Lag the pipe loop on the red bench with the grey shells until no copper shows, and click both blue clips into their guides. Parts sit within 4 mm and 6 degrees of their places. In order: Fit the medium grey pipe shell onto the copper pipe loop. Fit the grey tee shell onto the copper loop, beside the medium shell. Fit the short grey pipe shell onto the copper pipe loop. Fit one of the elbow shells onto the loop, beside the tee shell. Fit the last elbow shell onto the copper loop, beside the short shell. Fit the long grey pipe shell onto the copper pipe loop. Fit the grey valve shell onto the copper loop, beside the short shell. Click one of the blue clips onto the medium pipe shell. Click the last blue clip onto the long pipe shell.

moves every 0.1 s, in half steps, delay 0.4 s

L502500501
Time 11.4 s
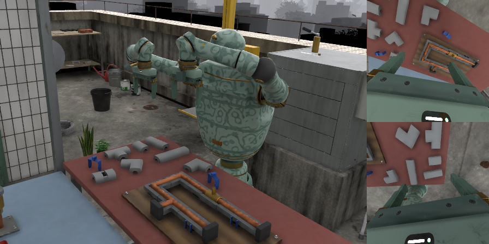C521 R457616643500600500425500566110e438582709 L504602577500600500575500434110e573564560

hold
Re499498502 L500500500e500498500
R502500501e501494503 Le501496498
Re502490505 Le501494498
Re502486505 L502502501e502492496
Re502484505 Le502490496
Re503480508 Le503488497
R502502501e503480508 Le501488498
Re503478508 Le503486499
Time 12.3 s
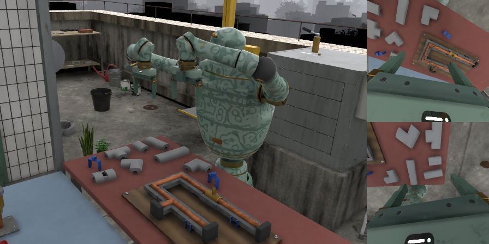C521 R457616643500600500425500566110e439580710 L504602577500600500575500434110e573563560

Re504480506 Le503488497
Re504480506 Le501488498
Re504478506 Le503486499
R502500501e504478506 Le503486499
Re504476506 Le503486499
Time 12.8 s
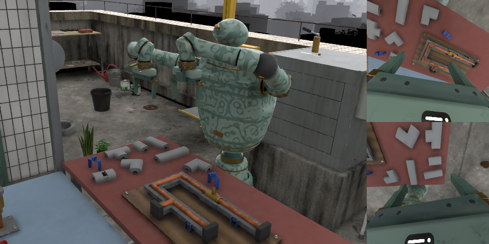C521 R457616643500600500425500566110e440574711 L504602577500600500575500434110e573559559

R502498501e504476506 Le500486500
Re504478506 Le500488500
Re502482505 L500498500e502488501
R502498501e503486503 Le502490501
Re500490504 L502498501
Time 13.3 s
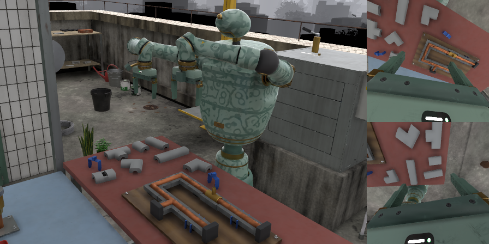C521 R457616643500600500425500566110e440569712 L504602577500600500575500434110e574556559

hold
hold
hold
hold
hold
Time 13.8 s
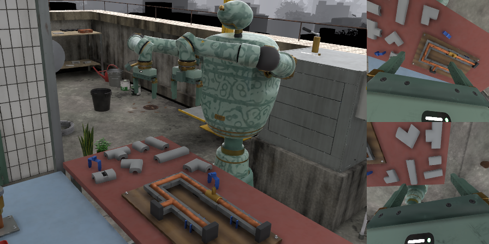C521 R457616643499600500425500566110e441565713 L504602577500600500575500434110e574554559

B500500498
B499500493
B498501484
B497502475
R501498503 B496503466
B496503458
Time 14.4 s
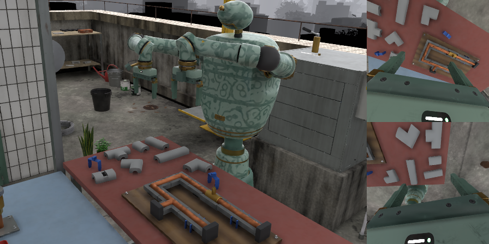C521 R457616643499600500425500566110e442565714 L504602577500600500575500434110e574553559

B495503450
B494504443
B493504437
B492505431
B492505426
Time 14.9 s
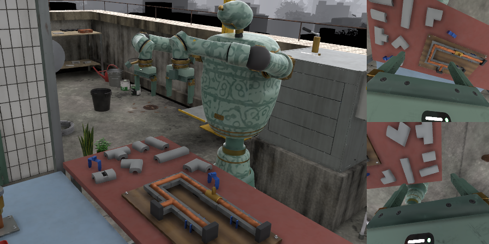C521 R456616658499600500434500575110e450565732 L495601587500600500566500425110e560553560

B492505422
B492506420
B491506418
B491506417
B491506417
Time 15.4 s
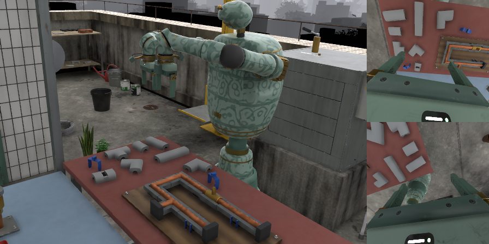C521 R459616685499600500452500588110e468565756 L482601607500600500548500412110e541553566

B491506418
B491505420
B492505423
B493505427
B493505432
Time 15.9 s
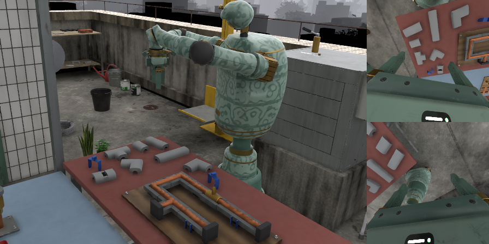C521 R475616723499600500484500599110e511565789 L470601642500600500516500401110e511553585

B493504438
B494504445
B495503452
B495503460
B496502468
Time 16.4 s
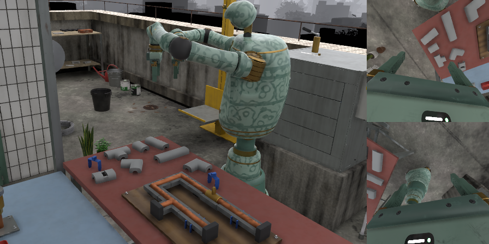C521 R495616746500600500509500600110e542565800 L470601669500600500491500400110e497553602

B498502477
B499501486
hold
hold
hold
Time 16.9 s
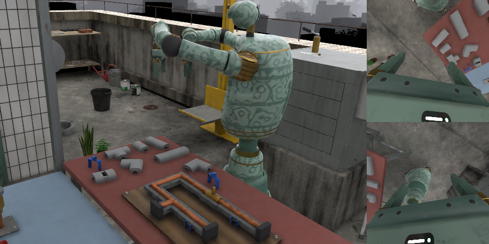C521 R512616760500600500526500597110e569565805 L474601688500600500474500403110e488553618

hold
hold
hold
L501504498500502500500
L503514497501508498500e494522500
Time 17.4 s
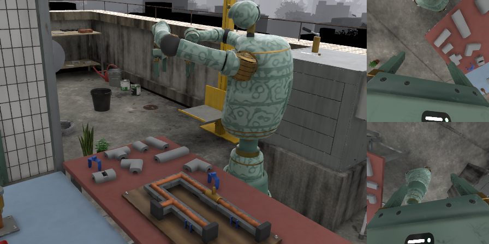C521 R513616761500600500528500596110e570565805 L474601690500600500472500404110e488553618

L504526495499514497500e492540499
L505540493499520497500e490558494
L504552491502524496500e489576489
L503560486502526496500e493590486
L502568479502528496500e498602484
L497572475503526499500e506608481
